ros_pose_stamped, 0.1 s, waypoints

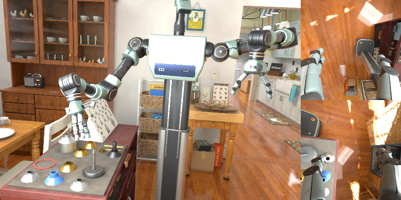R 606 -292 299, 21 40 -89, 91 25 33, 126, tips 0 -75 146, 12 74 147, -12 74 147. L 359 374 500, 0 0 -100, 0 -100 0, 126, tips 0 75 145, 12 -74 147, -12 -74 147. Base. Camera 1445 175 667, -95 -22 -21, -24 97 5
right_pose: {position: {x: 0.6061, y: -0.2921, z: 0.2987}, orientation: {x: -0.568, y: -0.789, z: -0.231, w: 0.030}}
right_gripper: {position: 0.1261}
right_thumb: {thumb_x: 0.0000, thumb_y: -0.0749, thumb_z: 0.1456}
right_index: {index_x: 0.0115, index_y: 0.0737, index_z: 0.1467}
right_middle: {middle_x: -0.0115, middle_y: 0.0737, middle_z: 0.1467}
left_pose: {position: {x: 0.3588, y: 0.3737, z: 0.5001}, orientation: {x: 1.000, y: 0.000, z: -0.001, w: 0.001}}
left_gripper: {position: 0.1261}
left_thumb: {thumb_x: 0.0000, thumb_y: 0.0752, thumb_z: 0.1454}
left_index: {index_x: 0.0115, index_y: -0.0741, index_z: 0.1465}
left_middle: {middle_x: -0.0115, middle_y: -0.0741, middle_z: 0.1465}
base: {forward: 0.0000, left: 0.0000, turn_left: 0.000}

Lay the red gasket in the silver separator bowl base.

right_pose: {position: {x: 0.5784, y: -0.3255, z: 0.2795}, orientation: {x: -0.602, y: -0.774, z: -0.195, w: 0.026}}
right_index: {index_x: 0.0115, index_y: 0.0736, index_z: 0.1468}
right_middle: {middle_x: -0.0115, middle_y: 0.0736, middle_z: 0.1468}
left_pose: {position: {x: 0.3587, y: 0.3733, z: 0.5003}, orientation: {x: 1.000, y: 0.000, z: 0.000, w: 0.000}}
base: {forward: 0.0000, left: 0.0001, turn_left: 0.000}
